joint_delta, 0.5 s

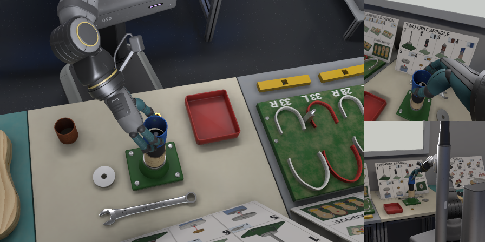R joints 18 39 -8 64 51 50 -20, 653 -105 193, 15 55 -82, 97 -26 0, 39, tips 13 13 105, 17 65 106, 3 66 105. Torso joints 522. Camera 941 -248 824, -39 27 -88, 43 90 9

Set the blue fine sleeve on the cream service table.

R556396504634521528419485t501514498i500491499m500495499
